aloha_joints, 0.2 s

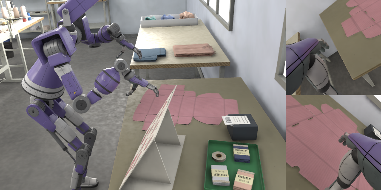R joints 45 14 -14 122 8 -99 19, 501 -158 877, 0 0 -100, 100 0 0, 96, tips 15 -36 106, 21 130 107, 4 131 108, -13 131 104. L joints 33 64 2 143 55 -93 46, 386 269 961, -7 -1 -100, -100 0 7, 96, tips 15 34 109, 21 -125 111, 4 -126 112, -13 -126 109. Torso joints 414. Base. Camera 627 -1618 1579, -8 90 -43, 100 6 -5
[0.579, 1.117, 0.036, 2.496, 0.961, -1.620, 0.800, 1.00, 0.015, 0.034, 0.109, 0.021, -0.125, 0.111, 0.004, -0.126, 0.112, -0.013, -0.126, 0.109, 0.782, 0.248, -0.238, 2.122, 0.146, -1.722, 0.327, 1.00, 0.015, -0.036, 0.106, 0.021, 0.130, 0.107, 0.004, 0.131, 0.108, -0.013, 0.131, 0.104, 0.414, 0.000, 0.000, 0.000]

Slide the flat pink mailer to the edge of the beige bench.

[0.586, 1.100, 0.055, 2.421, 0.995, -1.598, 0.792, 1.00, 0.015, 0.024, 0.117, 0.021, -0.113, 0.120, 0.004, -0.114, 0.121, -0.013, -0.114, 0.118, 0.815, 0.256, -0.251, 2.038, 0.153, -1.672, 0.292, 1.00, 0.015, -0.036, 0.106, 0.021, 0.130, 0.107, 0.004, 0.130, 0.109, -0.013, 0.131, 0.104, 0.414, 0.000, 0.000, 0.000]
